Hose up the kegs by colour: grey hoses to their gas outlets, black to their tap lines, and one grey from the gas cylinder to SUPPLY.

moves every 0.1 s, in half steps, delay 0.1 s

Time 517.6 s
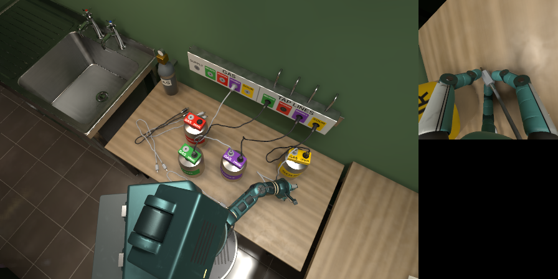C565 R590817324557582511420558484020t500477653i514508652m486508652e498756274

R496510499506500468500t500512495i488493493m512493493
R496508501504498479500t500511496i488493494m512493494
hold
hold
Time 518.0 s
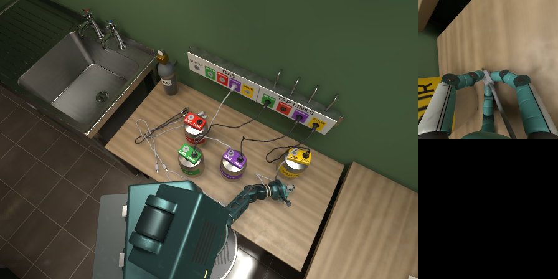C565 R590817324568572513430570486016t500481651i513508651m487507651e497756273

hold
R500500502t500513494i483490490m517490490
R500492502t500526484i468482474m532482474
R502482500t500538470i456475452m543475452
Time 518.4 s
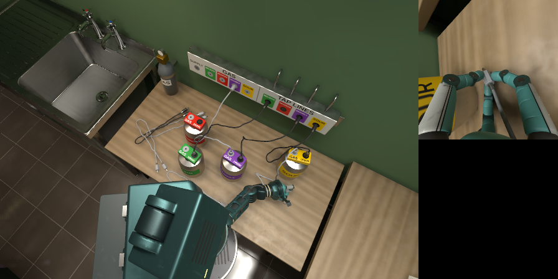C565 R590817324568572513429569485015t500482651i513508651m487507651e497756273

R502472500t500539469i455474449m544475449
R500470498
R498472500m543475450
R500482500
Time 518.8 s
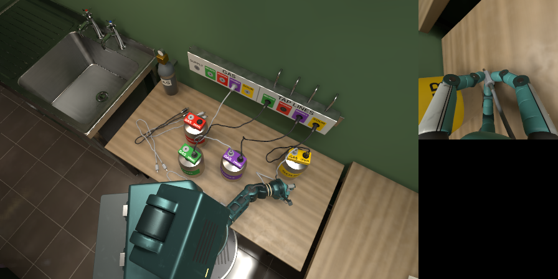C565 R590811324568572513429569485012t500484650i513507650m489507650e495756271

hold
hold
hold
hold
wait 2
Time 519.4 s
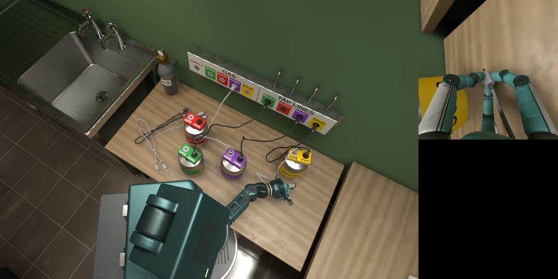C565 R590810324568572513429569485012t500484650i513507650m489507650e495756271

hold
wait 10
R505478493512510500500
R509452486526518499500
R511424475540528498500
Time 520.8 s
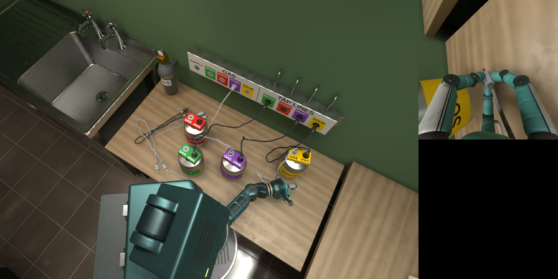C565 R591808323569571514429570492012t500484650i513507650m489507650e495756271

R510408467551536500500
R503396465560538502500
R497390468564536503500
R494384481564528503500
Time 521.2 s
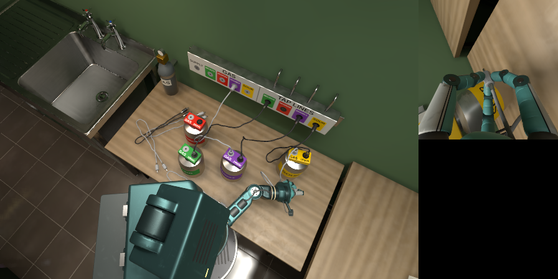C565 R592788317573565523432564535012t500484650i513507650m489507650e490757266

R493378497561520500500
R494374511554510495500
R498376521547504488500
R502378528540498484500
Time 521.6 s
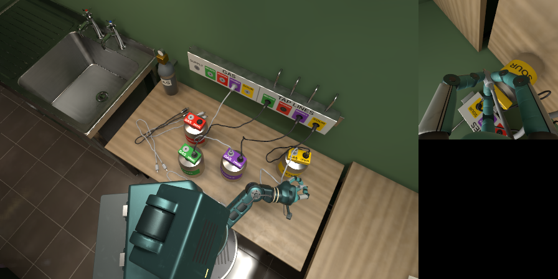C565 R591763317577551539438543566012t500484650i513507650m489507650e488757264

R503380532535496481500
R501378535530494479500
R500380531528494478500
R495384526528494478500
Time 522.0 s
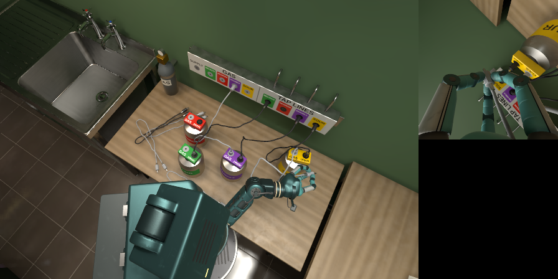C565 R591737324581530551441534573012t500484650i513507650m489507650e491757267

R492392522526494478500
R491416514519494484500
R493440507514496487500
R496468503
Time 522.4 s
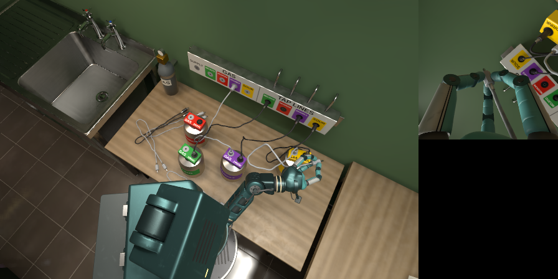C565 R590717328581511558442530576012t500484650i513507650m489507650e495756271

R498488502
hold
hold
hold
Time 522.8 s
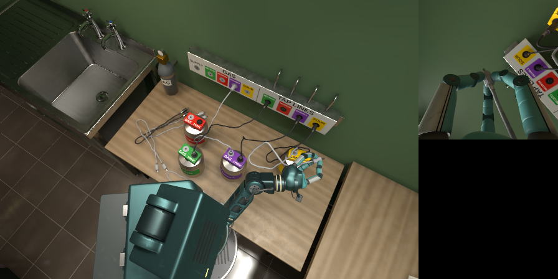C565 R589714328581508558442529576012t500484650i513507650m489507650e496756272

hold
B496500500
B483500500
B467500500
B454500500
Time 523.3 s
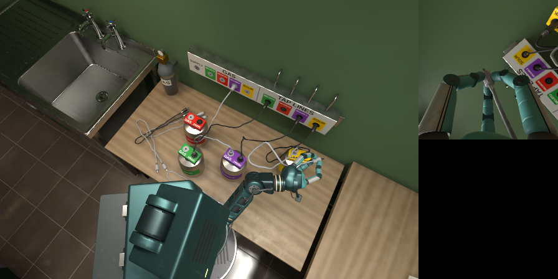C565 R587715328581508558442529576012t500484650i513507650m489507650e490756272

B450500500
B455500500
B469500500
B486500500
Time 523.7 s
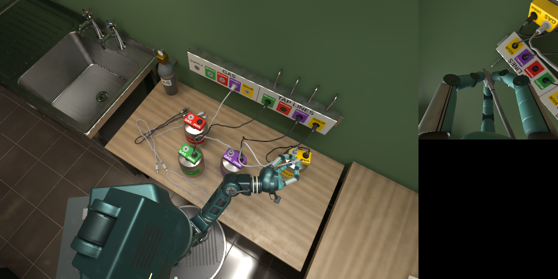C565 R564713327581507558443530576012t500484650i513507650m489507650e472756270

hold
hold
hold
hold
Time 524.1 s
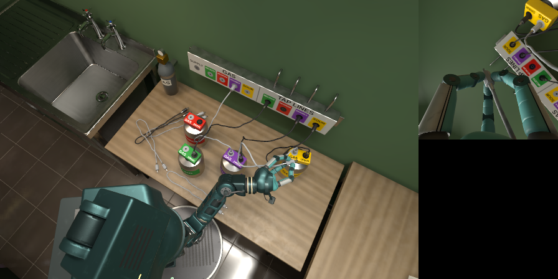C565 R565715327581508558442529576012t500484650i513507650m489507650e471756270

hold
hold
hold
hold
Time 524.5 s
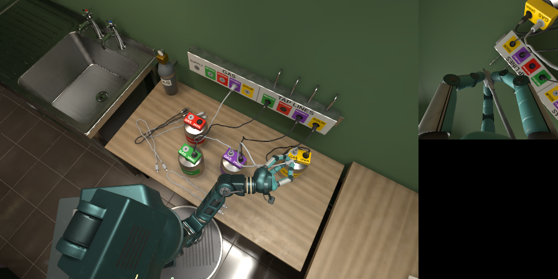C565 R564714327581508558442530576012t500484650i513507650m489507650e471756270

hold
R494498522502494500500
R492498549504488501500
R488500578507482503500
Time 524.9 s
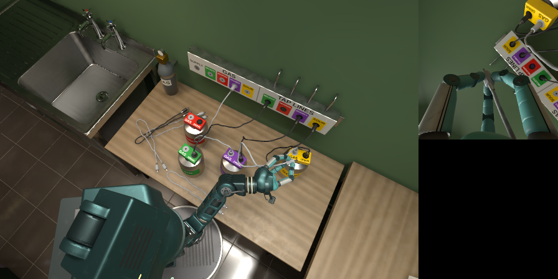C565 R564714328580507559441529576012t500484650i513507650m489507650e471756271

R484502599509476504500
R474502614509472504500
R467498615511472504500
R460496614509472504500
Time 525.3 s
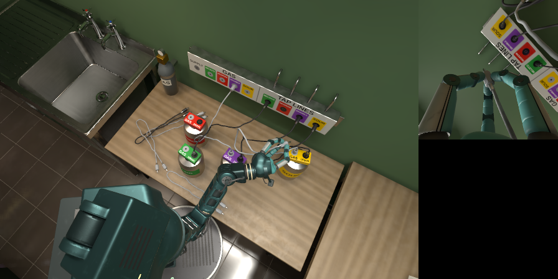C565 R561714347570506571430524567012t500484650i513507650m489507650e475755277

R456496613509472504500
R454500612506474501500
R451504610501476496500
R451510610495478487500
